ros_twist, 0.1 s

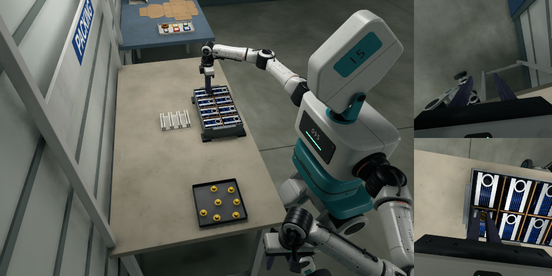R 341 -716 94, 0 -1 -100, 8 100 0, 14. L 411 319 144, 0 0 -100, 97 -25 0, 60. Base. Camera 714 596 1038, -19 -69 -70, -96 28 -1

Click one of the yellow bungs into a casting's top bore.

right_twist: {linear: {x: 0.008, y: -0.005, z: 0.040}, angular: {x: 0.00, y: 0.00, z: 0.00}}
right_gripper: {position: 0.000}
left_twist: {linear: {x: 0.000, y: 0.000, z: 0.000}, angular: {x: 0.00, y: 0.00, z: 0.00}}
left_gripper: {position: 0.060}
cmd_vel: {linear: {x: 0.000, y: 0.000}, angular: {z: 0.00}}
